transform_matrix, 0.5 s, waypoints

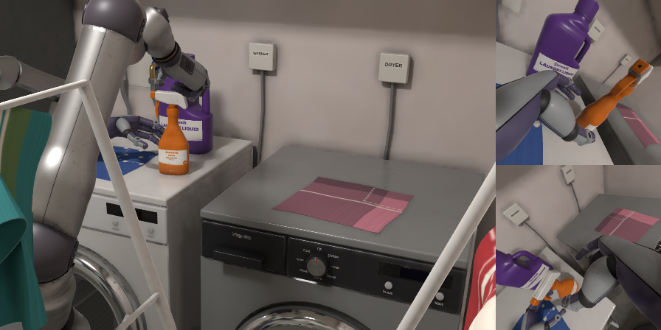R 634 -69 253, 48 60 -64, 53 -78 -33, 51, tips 17 1 136, 27 101 138, 5 36 98, -11 30 88. L 704 68 84, 1 -94 -35, -100 0 -1, 82, tips 17 -2 137, 27 -100 138, 5 -100 138, -16 -101 134. Camera -609 -902 574, 84 44 -33, 47 -88 2
right matrix: 0.696 0.534 0.479 0.634 0.180 -0.776 0.604 -0.069 0.695 -0.334 -0.637 0.253; gripper: 0.051; thumb: 0.017 0.001 0.136; index: 0.027 0.101 0.138; middle: 0.005 0.036 0.098; ring: -0.011 0.030 0.088
left matrix: -0.005 -1.000 0.007 0.704 -0.350 -0.005 -0.937 0.068 0.937 -0.007 -0.350 0.084; gripper: 0.082; thumb: 0.017 -0.002 0.137; index: 0.027 -0.100 0.138; middle: 0.005 -0.100 0.138; ring: -0.016 -0.101 0.134

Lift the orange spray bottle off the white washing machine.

right matrix: 0.696 0.535 0.479 0.634 0.180 -0.776 0.604 -0.070 0.695 -0.334 -0.637 0.253; middle: 0.005 0.036 0.099; ring: -0.011 0.031 0.089
left matrix: -0.004 -1.000 0.007 0.703 -0.349 -0.005 -0.937 0.015 0.937 -0.006 -0.349 0.063; gripper: 0.066; thumb: 0.017 -0.009 0.137; index: 0.027 -0.090 0.138; middle: 0.005 -0.091 0.138; ring: -0.016 -0.091 0.134
